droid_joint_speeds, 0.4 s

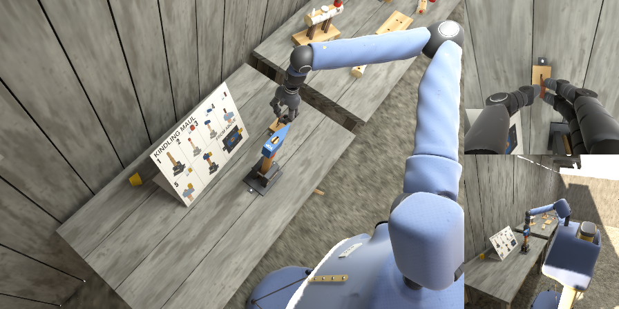R joints 121 59 -129 114 -73 8 -44, 668 -433 102, 1 1 -100, -100 -9 -1, 2, tips 0 -12 175, 15 13 177, -15 13 177. Torso joints 554. Base. Camera 282 364 1296, 29 -37 -88, -71 -70 6

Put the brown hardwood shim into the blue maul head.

[0.30, -0.08, 0.10, 0.09, -0.24, 0.32, 0.13, 1.00, 0.000, -0.002, 0.002, 0.000, 0.000, 0.000, 0.000, 0.002, 0.000, -0.001, 0.000, 0.000, 0.000]
